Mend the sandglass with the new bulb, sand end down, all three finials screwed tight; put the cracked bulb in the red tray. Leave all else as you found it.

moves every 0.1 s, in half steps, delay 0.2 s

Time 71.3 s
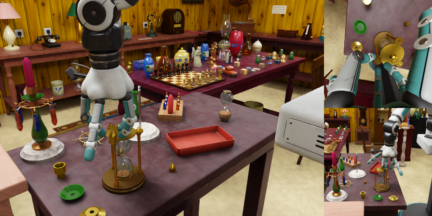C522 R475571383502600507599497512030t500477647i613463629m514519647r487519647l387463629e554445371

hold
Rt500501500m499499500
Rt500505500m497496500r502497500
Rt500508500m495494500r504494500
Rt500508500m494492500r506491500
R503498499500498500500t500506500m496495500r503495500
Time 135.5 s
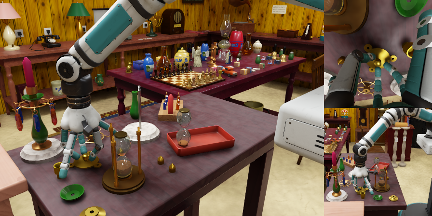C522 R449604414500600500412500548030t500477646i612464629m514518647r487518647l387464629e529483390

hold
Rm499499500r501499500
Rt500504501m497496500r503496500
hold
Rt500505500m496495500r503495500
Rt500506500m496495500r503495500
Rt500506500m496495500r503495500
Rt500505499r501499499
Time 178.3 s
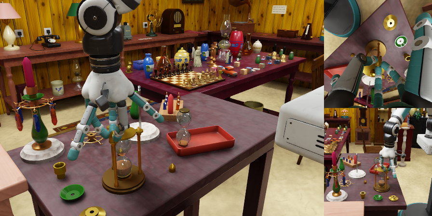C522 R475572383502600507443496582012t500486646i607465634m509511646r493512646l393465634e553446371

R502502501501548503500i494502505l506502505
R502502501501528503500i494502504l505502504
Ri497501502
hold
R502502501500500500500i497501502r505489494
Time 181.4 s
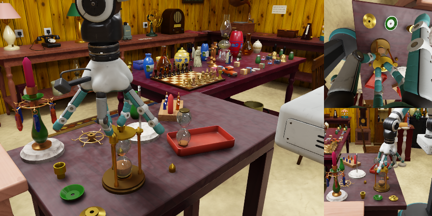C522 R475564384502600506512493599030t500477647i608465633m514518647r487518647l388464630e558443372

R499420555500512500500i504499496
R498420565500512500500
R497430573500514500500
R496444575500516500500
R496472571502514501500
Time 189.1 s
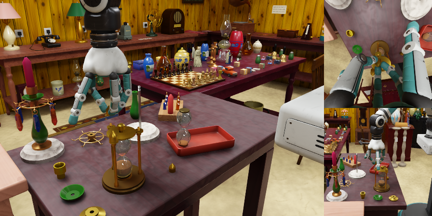C522 R470565401501600500592499461013t500486646i597468642m508512646r491512646l407470644e554447380

hold
R502500501
R502512501
R504522500m494490494r508490493l500500499
R504522500
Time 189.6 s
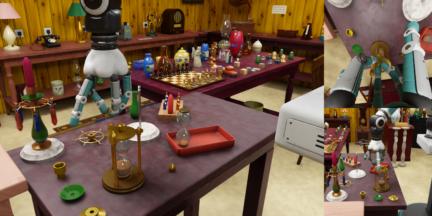C522 R470566401500600500592500461013t500486646i597468642m508512646r491512646l407470644e553447380

R503516499
R503512499l503501501
R503512499
hold
hold
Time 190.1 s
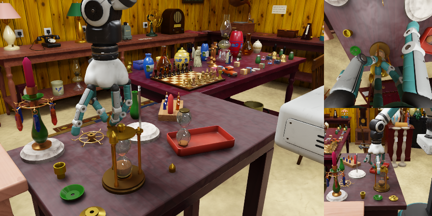C522 R470571401500600500592500461013t500486646i597468642m509512646r492512646l409471644e551449381

hold
R503500499499526502500
R503500499499556502500
R504500500500580500500m491491494r506490494
R504500500500596500500
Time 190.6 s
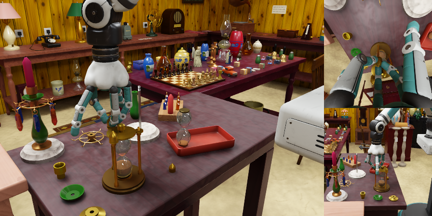C522 R470571401499600500582500443013t500486646i597468642m510511647r492513646l410471645e551449381

R503500499500604500500
R503500499500606500500
R503500499500604500500
R503500499498604499500
R503500499498604499500
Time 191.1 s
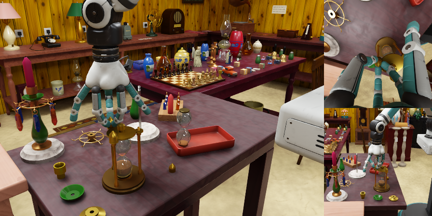C522 R470571402500600500500500400013t500486646i597468642m510512647r492513646l410471645e551449381

R503500499500604500500
R503500499500604500500
R503500499499606502500
R503500499499606502500
R503498499500604500500
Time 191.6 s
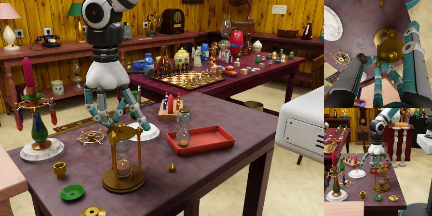C522 R471572401500600500416500446013t500486646i597468642m509512647r491513646l410471645e551449381

R502500501500604500500
R502500501500604500500
R502500501500604500500
R502500501499604502500
R502498501499604502500
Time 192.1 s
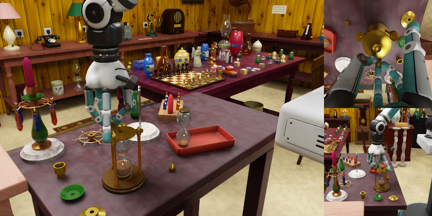C522 R471572401500600500409500541013t500486646i598468642m509512647r491513646l410471645e551449381

R502500501500604500500
R502500501500604500500
R502500501499604502500
R504500502499604502500
R504498500500604500500
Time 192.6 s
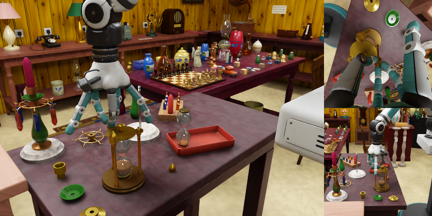C522 R470572401500600500485500599013t500486646i598468641m509512647r491513646l410471645e551449381

R503500499500604500500
R503500499500604500500i502500499m491491493r506490494
R504500500500604500500
R504500500500604500500
R504500500500604500500
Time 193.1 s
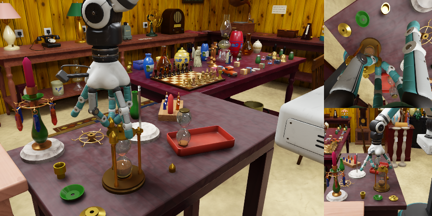C522 R470572401500600500574500567013t500486646i599468641m509512647r491512646l410471645e551449381

R504500500499596502500
R504500500499586502500
R503498499500556500500
R503500499500522500500
hold
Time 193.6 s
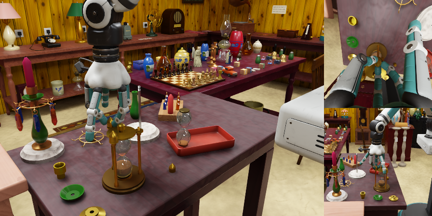C522 R470572402500600500600500492013t500486646i600468640m509512647r491512646l410471645e551449381

R503498499500500500500
hold
R503500499t500512493r506491494
Rt500505497m496496497r503496498
Rt500499500m500501500r500501500
R503500499500498500500
Rm500501500r499501500
R504496500500488500500t500499500m500501500
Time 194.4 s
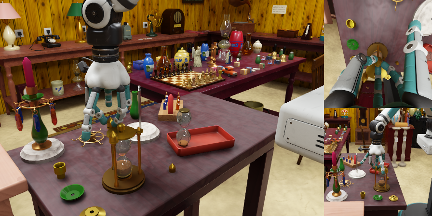C522 R470572401500600500600500490016t500485646i600468640m510513647r491513646l410471645e551449381

R504492500500476500500t500498500m501501500r498502500
R503492499500450500500r498502500
R503494499500418500500r499501500
R503496499500402500500t500499500i505498496m501501500l491497496
R502498501499400502500i509497493l485495491
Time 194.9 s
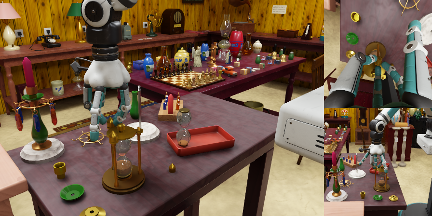C522 R471571401500600500596500529020t500483646i600468640m511514647r489515646l410471645e551449381

R502498501497400501500t500499500i507497494l485495490
R504498502498400499500i505498496l488496491
R502498501500398500500i505498495l490497492
R503496499499398502500i506498494
R503496499497400501500i504499496
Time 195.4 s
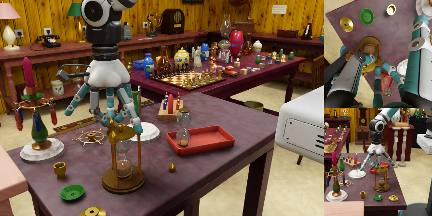C522 R470571401501600499530500595021t500482646i608465634m511515647r489515646l392465633e551449381

R502498501498400499500i502499498l498499498
R502500501500398500500
R503498499499398502500
R504496500497400501500
R504496500497400501500
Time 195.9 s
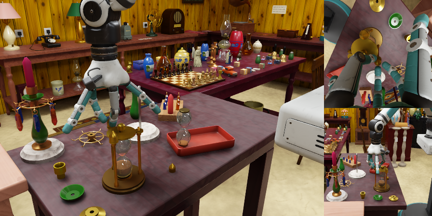C522 R470571401501600499439502579021t500482646i607465634m511515647r489515646l388464629e551449381

R502498501497400501500
R502498501497400501500
R503498499497398501500
R503498499498398504500
R503498499498400504500
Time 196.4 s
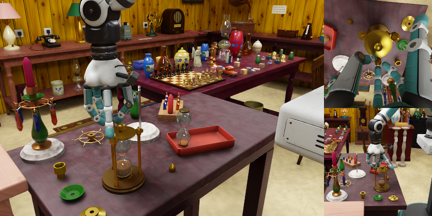C522 R470571401502600498400502495021t500482646i607465634m511515647r489515646l388463629e550450381

R504498502497400501500
R502498501497400501500
R503498499497400503500
R503498499497398503500
R504498500497398503500
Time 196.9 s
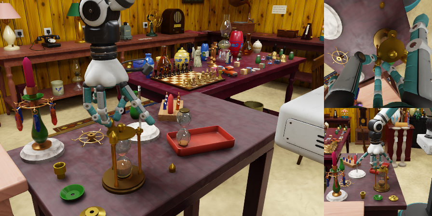C522 R470571401502600497447499415021t500482646i607465634m511515647r489515646l388463629e550450382

R504498500497400503500
R503498499497400503500
R502498501498400504500
R503498499497400503500
R503496499497398503500
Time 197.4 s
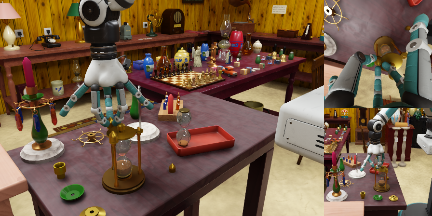C522 R470571402503600497540496409021t500482646i607465634m511515647r489515646l388463629e550450382

R502498501497410503500
R502502501497436503500
R503506499499462502500
R503502499499484502500
hold
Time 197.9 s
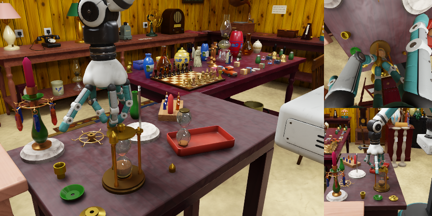C522 R470572401504600496590495457021t500482646i607465634m511515647r489515646l388463629e549451382

hold
hold
Rt500503500i506499495m497497499r502498500
R504498500500502500500t500505500m496495499r503496500
hold
R502498501502502501500t500499500m500500499r503496500
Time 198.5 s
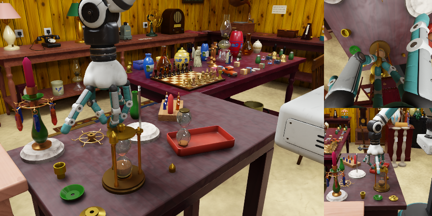C522 R470572401504600496590495458017t500484647i610464632m510513647r490514647l388463629e549451382

Rt500504498m498497498r501498498
R503498499500506500500t500509495i498500502m495493496r504494496l504501504
R503498499500528500500t500513493i494501505m493490494r506491494l506502505
R502498501501554498500t500510494i492502506m494492495r505493495l506502505
R503498499503578497500t500510494i494502505r505493495l506502505
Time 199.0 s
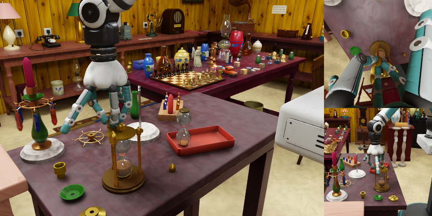C522 R470572401503600496586495449014t500485646i611464631m509512647r491512646l390464632e550451382

R503498499503594497500t500512493i494502505m493490493r506491494l506502505
R504496500503602497500t500513493i494502504m492489493r507490494l506502505
R504496500503604497500i494502504l506502504
R503498499503604495500i495502504l506502504
R503498499503604495500i493502504
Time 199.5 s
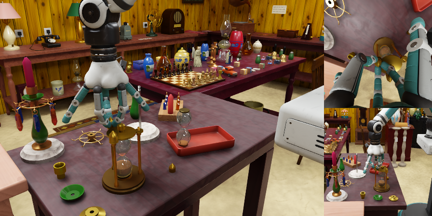C522 R470572401503600496515496401013t500485646i600467639m509512646r491512646l399467639e550450382

R502498501503604497500t500514492i495502503l505502503
R504496500503604497500i499501501
R504496500504604495500i498501501r507491494l503501502
R503498499504604495500i498500501m493490493l503501501
R503498499503604497500i500500499r507491493
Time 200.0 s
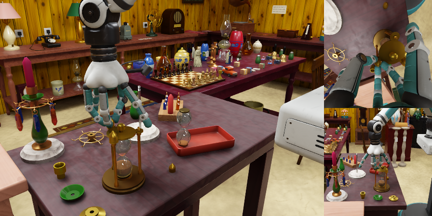C522 R470572401503600496425500434013t500485646i596469642m508512646r491512646l405469643e550451382

R504498500503604497500i499500500
R504498500502604496500i498501501l503501501
R503498499502604496500i496501502r507491494
R503498499503604495500
R503496499504602495500
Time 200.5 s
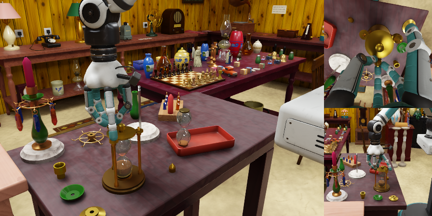C522 R470572401503600496404504527013t500485646i592470644m508512646r491512646l410471644e550451382

R503496499503602497500
R503498499503604497500i498501501
R503498499503604497500
R503496499503604497500
R503496499502604496500
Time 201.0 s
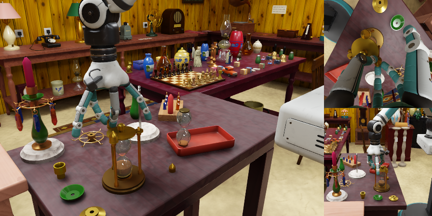C522 R470572402503600497470504595013t500485646i590471645m508512646r491512646l410471645e549451382

R503498499502604496500
R503498499504604495500
R503496499504604495500
R503498499503604497500
R503498499503604497500
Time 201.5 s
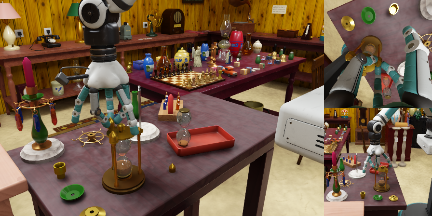C522 R470572401504600496563500577013t500486646i589471645m509512646r491512646l410471645e549451382

R503496499503604497500
R503498499503596497500
R503498499503584497500
R503496499501556498500
hold
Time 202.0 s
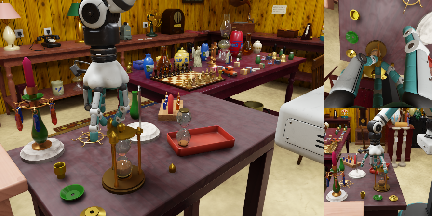C522 R470572401503600497600496496013t500486646i589471645m509512646r492512646l410471645e549451382

R502498501500504500500
hold
R503496499t500512493m493490494r506492494
Rt500505497m497496497r503496497
R503498499500498500500t500499500m500500499r500501500
Rm500501500
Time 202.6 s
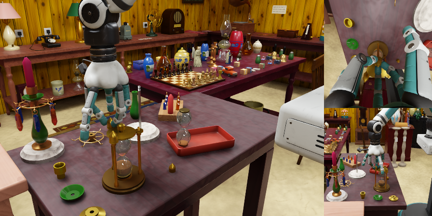C522 R470572401504600496599496486014t500485646i589471645m509512646r491512646l410471645e549451382

R503496499500498500500r500501500
R504494502499490502500t500499500m500501500r499501500
R504490502499476502500m501501500
R504490500499448502500t500499500
R503494499497418503500t500499500i507498496l493498497
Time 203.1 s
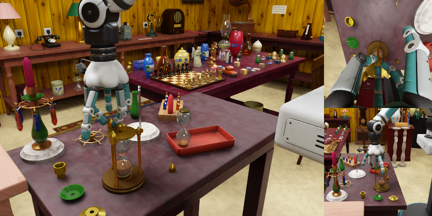C522 R470571402503600496600496496018t500483647i589471645m510514647r490514646l410471645e550450382

R503498499497404503500t500499500i513496492r499501500l485495492
R502498501496400505500t500499500i515495491m500501500l484495490
R503498499496398505500i515495490l488496492
R504498500496398505500i512496491
R503498499497398503500i508497493l495498496
